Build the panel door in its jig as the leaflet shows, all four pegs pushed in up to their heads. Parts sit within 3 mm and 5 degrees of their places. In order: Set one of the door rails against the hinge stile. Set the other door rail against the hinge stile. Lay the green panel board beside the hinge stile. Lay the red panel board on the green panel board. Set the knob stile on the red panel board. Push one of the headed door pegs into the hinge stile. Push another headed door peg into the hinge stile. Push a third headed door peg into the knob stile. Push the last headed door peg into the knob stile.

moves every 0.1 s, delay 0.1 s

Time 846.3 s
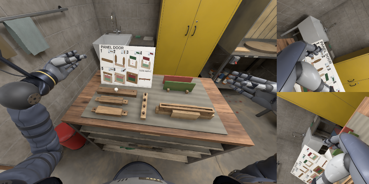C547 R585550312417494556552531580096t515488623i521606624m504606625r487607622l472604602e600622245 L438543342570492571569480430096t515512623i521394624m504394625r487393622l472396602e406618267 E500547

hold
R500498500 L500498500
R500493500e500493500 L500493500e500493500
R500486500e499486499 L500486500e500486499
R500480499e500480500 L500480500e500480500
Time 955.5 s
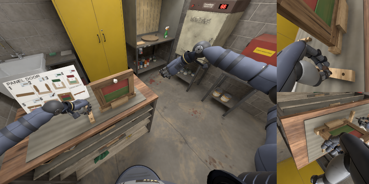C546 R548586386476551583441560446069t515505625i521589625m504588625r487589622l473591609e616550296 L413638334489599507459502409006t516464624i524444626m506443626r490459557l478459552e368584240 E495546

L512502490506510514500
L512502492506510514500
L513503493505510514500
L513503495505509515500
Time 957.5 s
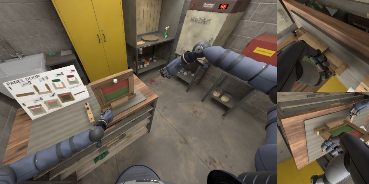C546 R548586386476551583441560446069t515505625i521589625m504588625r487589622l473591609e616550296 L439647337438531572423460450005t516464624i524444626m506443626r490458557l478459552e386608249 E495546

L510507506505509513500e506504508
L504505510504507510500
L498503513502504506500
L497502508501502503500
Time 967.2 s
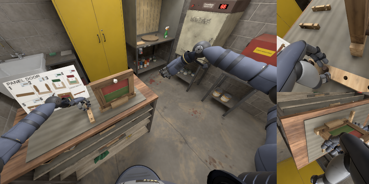C546 R548586386476551583441560446069t515505625i521589625m504588625r487589622l473591609e616550296 L400651353522597496481500402019t515470624i524436625m506436625r490460565l479461559e376595253 E495546

Li500499501
Lt500498501i500502501m500504500
Li500504500m500506499
Lt500496501i500506500m500506500
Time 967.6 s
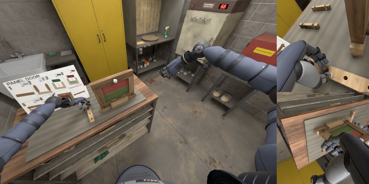C546 R548586386476551583441560446069t515505625i521589625m504588625r487589622l473591609e616550296 L400651353522598496481501402015t515468625i523437626m506439625r490460566l479461560e377595253 E495546

Lt500495500i500506500m500505500
Lt500494500i500505500m500505500
Lt500498500i500506500m500501500
Lt500497499i500502499m500502499l500500499
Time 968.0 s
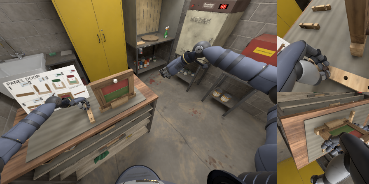C546 R548586386476551583441560446069t515505625i521589625m504588625r487589622l473591609e616550296 L400651353522598496481501402008t516466625i524442626m506443626r490460566l479461560e377595253 E495546

Lt500492497i499503498m500504498r500500499
Lt501487496i499503498m500506497r500500497l500500497
Lt500490497m500505498l501500497
L501497500r500500497
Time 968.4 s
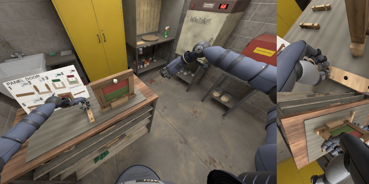C546 R548586386476551583441560446069t515505625i521589625m504588625r487589622l473591609e616550296 L399651353522598496481501402006t516464625i524443625m507443626r490460564l478461558e377595253 E495546

L501487499r500500497l501499498
L500476499r500500497l501500498
L502471497501501502500r500500497l500500498
L505470494502502504500t501491497r500500497l500500498
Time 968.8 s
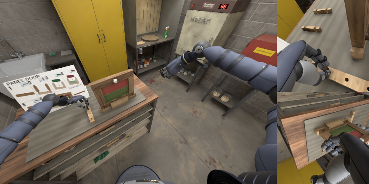C546 R548586386476551582441560446069t515505625i521589625m504588625r487589622l473591609e616550296 L400643352521598497480501402006t515464625i524443625m507443626r490460560l479460555e374591251 E495546

L510476488505504508500
L514483482508506512500t501490497i499504499m499506497r500499498l500499498
L516489478509508514500t500492497
L517491478509508514500t500491497l500499498
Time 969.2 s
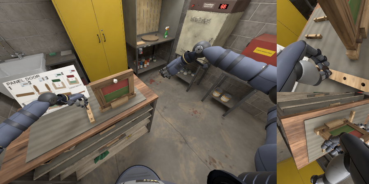C546 R548586386475551582441560446069t515505625i521589625m504588625r487589622l473591609e616550296 L405635346504600506472507404006t516464624i524443625m506443626r490459558l479459552e369586244 E495546

L518492479509508514500t500489497i499505498m500507497r499499499
L517492479509508514500t501488496l500499499
L517491480510507514500i499505498r500499499
L517491481510507514500r500499499
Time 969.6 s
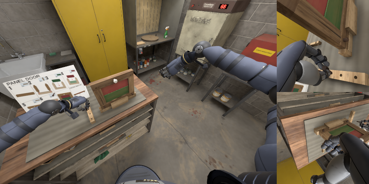C546 R548586386475551582441560446069t515505625i521589625m504588625r487589622l473591609e616550296 L411631337484596521459513410005t516463624i524443625m507443626r490458557l478458551e367581237 E495546

L517491483509508515500e497495493
L516490485509508515500
L517489488509507514500
L517489491509507514500t500493498i499504499m499506497r500499499
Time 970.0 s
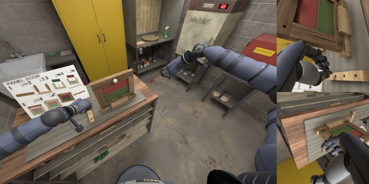C546 R548586386476551583441560446069t515505625i521589625m504588625r487589622l473591609e616550296 L417626332469588535447515416005t516463624i524443625m507443626r490458556l478458551e366580235 E495546

L517488494509507515500r500499500
L517488496509508515500
L517486500510508514500t500492498
L518485502510507514500
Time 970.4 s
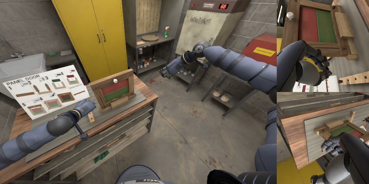C546 R548586386476551583441560446069t515505625i521589625m504588625r487589622l473591609e616550296 L424620330456574551435513425006t516464624i524444625m506443625r490457556l478458551e368585236 E495546

L518485504509507515500
L517484506509508515500
L517484507510508515500
L517484507510507514500
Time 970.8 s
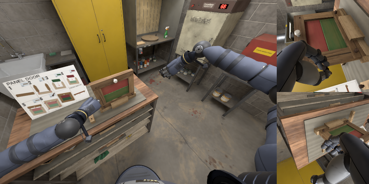C546 R548586386476551583441560446069t515505625i521589625m504588625r487589622l473591609e616550296 L433612333447551568424506436006t516464625i524444625m506443625r490457556l478458551e373593242 E495546

L517484507510507514500
L516484507509508515500
L516485508509508515500
L515485509509507514500
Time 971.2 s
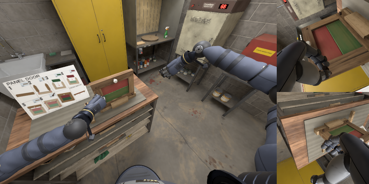C546 R548586386476551583441560446069t515505625i521589625m504588625r487589622l473591609e616550296 L440604337447529580416497445006t516464625i524444625m506443625r490457556l478458551e377597247 E495546

L507488511507505510500
L500493513504504506500
L497497509
L498500503501500500500
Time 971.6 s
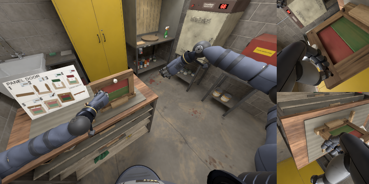C546 R548586386476551583441560446069t515505625i521589625m504588625r487589622l473591609e616550296 L441600342449517584414491450006t516464625i524444625m506443625r490457556l478458551e377597250 E495546

hold
hold
L500499500
L499499501t499492498i499503499m500505498
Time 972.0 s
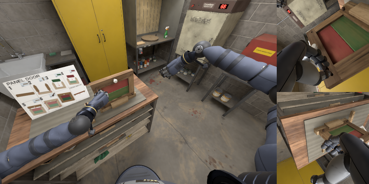C546 R548586386476551583441560446069t515505625i521589625m504588625r487589622l473591609e616550296 L441600342449517584414492449006t516464625i524444625m506443625r490457556l478458551e377597250 E495546

L499499502
L498500502
L499500502
L499500502
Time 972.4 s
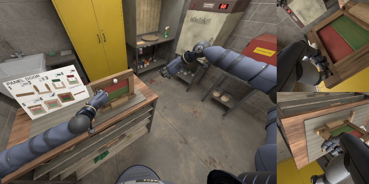C546 R548586386476551583441560446069t515505625i521589625m504588625r487589622l473591609e616550296 L441600343449517584414492449006t515464625i523444625m506443626r490457556l478458551e377597250 E495546

L499499502
L498500502
L498500502
L498500502
